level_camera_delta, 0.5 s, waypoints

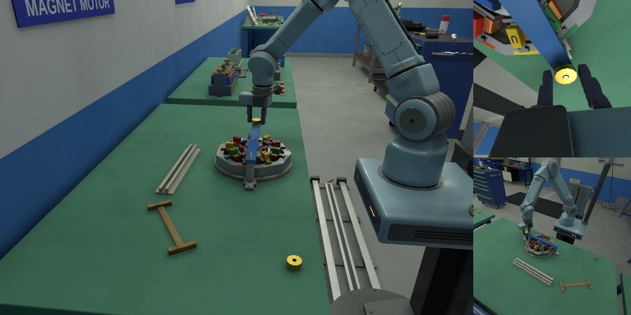R 85 396 1129, 0 100 0, -90 0 44, 37. Base. Camera 498, 0 43 90, 100 -1 0

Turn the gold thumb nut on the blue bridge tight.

R498500515499398500500 B500500500
